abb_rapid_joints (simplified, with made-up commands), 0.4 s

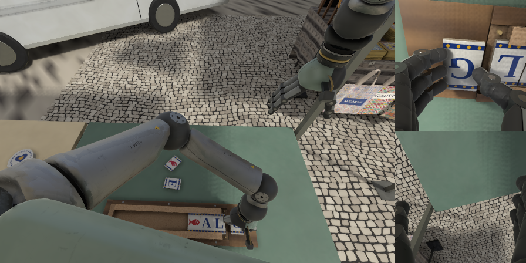R joints 132 28 -123 101 -72 33 68, 532 -177 453, 0 0 -100, 0 100 0, 126, tips 0 -75 145, 23 74 147, 0 74 147, -23 74 147. L joints 65 -10 -114 88 -70 -24 110, 291 -106 44, -1 0 -100, -20 98 0, 30, tips 0 24 144, 23 -24 146, 0 -24 146, -23 -24 146. Torso joints 912. Base. Head 14 53. Camera 128 15 810, 58 15 -80, 24 -97 0
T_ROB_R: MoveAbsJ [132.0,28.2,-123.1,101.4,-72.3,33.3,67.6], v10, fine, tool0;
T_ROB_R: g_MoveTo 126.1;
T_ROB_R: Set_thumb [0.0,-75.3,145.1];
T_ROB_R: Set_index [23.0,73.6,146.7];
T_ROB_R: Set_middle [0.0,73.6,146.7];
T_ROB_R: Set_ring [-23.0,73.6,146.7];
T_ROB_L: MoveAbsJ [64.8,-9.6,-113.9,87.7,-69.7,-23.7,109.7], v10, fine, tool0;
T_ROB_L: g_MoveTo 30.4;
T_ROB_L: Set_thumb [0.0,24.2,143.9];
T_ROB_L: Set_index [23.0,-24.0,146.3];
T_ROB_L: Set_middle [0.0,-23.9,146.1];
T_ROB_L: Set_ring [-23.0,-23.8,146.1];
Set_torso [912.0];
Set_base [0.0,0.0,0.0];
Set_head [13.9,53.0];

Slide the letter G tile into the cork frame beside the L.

T_ROB_R: MoveAbsJ [132.0,28.3,-123.1,101.4,-72.3,33.3,67.6], v10, fine, tool0;
T_ROB_L: MoveAbsJ [63.8,-9.8,-114.6,86.2,-68.3,-24.3,108.3], v30, fine, tool0;
T_ROB_L: g_MoveTo 15.9;
T_ROB_L: Set_thumb [0.0,2.2,134.9];
T_ROB_L: Set_index [23.0,-12.2,142.4];
T_ROB_L: Set_middle [0.0,-12.1,142.2];
T_ROB_L: Set_ring [-23.0,-12.0,142.2];
Set_base [-0.1,0.0,0.0];
Set_head [13.8,53.0];
